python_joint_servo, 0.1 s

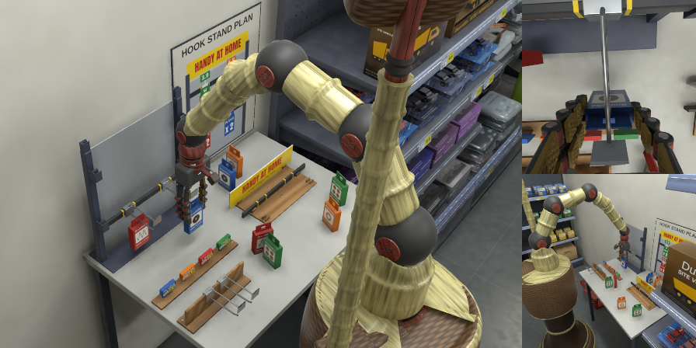R joints -15 34 33 77 0 35 -3, 634 167 133, 0 0 -100, 31 -95 0, 57. Torso joints 304. Camera -554 788 1447, 61 -44 -66, -54 -84 6
arm.servo_j([-0.268, 0.593, 0.583, 1.350, 0.005, 0.608, -0.051])
arm.gripper.move(0.057)
torso.move(0.304)

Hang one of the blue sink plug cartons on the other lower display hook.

arm.servo_j([-0.270, 0.628, 0.564, 1.310, 0.004, 0.631, -0.049])
arm.gripper.move(0.055)
